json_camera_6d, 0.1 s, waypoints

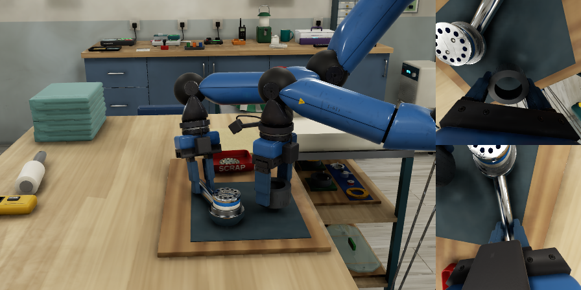R -34 95 1030, 13 99 6, -92 14 -36, 24. L 116 98 940, 1 94 34, 62 -27 74, 71. Base. Camera 473, -1 -94 -34
{"right": {"position": [-0.034, 0.095, 1.030], "rotation": [0.368, 0.011, -0.930, -0.921, 0.142, -0.362], "gripper": 0.024}, "left": {"position": [0.116, 0.098, 0.940], "rotation": [-0.783, -0.206, 0.586, 0.621, -0.271, 0.735], "gripper": 0.071}, "base": [0.000, 0.000, 0.000]}

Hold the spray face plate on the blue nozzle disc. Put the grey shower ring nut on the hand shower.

{"right": {"position": [-0.033, 0.095, 1.031], "rotation": [0.364, 0.007, -0.931, -0.922, 0.145, -0.359], "gripper": 0.012}, "left": {"position": [0.107, 0.070, 0.926], "rotation": [-0.780, -0.203, 0.592, 0.626, -0.269, 0.732], "gripper": 0.059}, "base": [-0.001, 0.000, -0.001]}
